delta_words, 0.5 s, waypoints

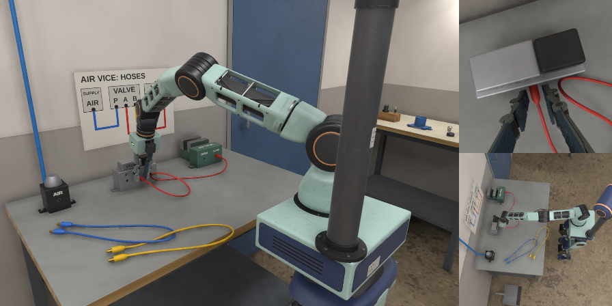R -329 483 1136, -20 96 21, 73 0 69, 28. Base. Camera 540, 0 32 95, 100 -1 0

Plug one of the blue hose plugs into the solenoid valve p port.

R right 10 up 40 near 20 tipaway 0 B500500500
